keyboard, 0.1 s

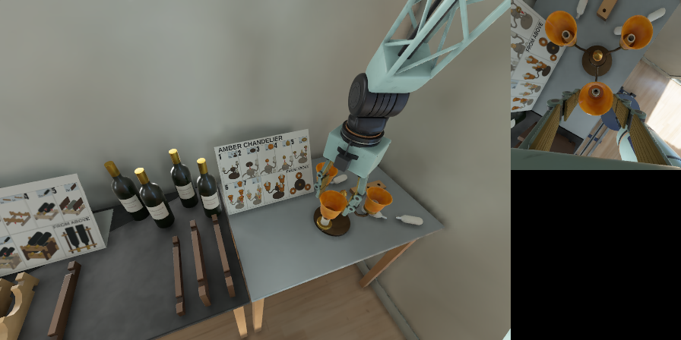R 248 525 415, 1 100 0, 69 0 -73, 82. Base. Camera 780, 0 69 72, 100 0 0

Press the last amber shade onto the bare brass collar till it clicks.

> f3 s1 x10
